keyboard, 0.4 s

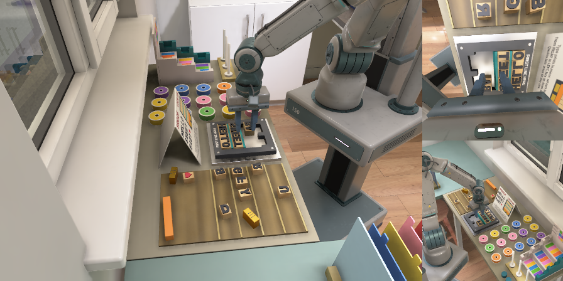R 89 575 728, 0 100 0, -99 0 -13, 33. Base. Camera 633, -1 65 76, 100 2 0

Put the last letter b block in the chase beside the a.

> a37 r2 s68 q4 z2
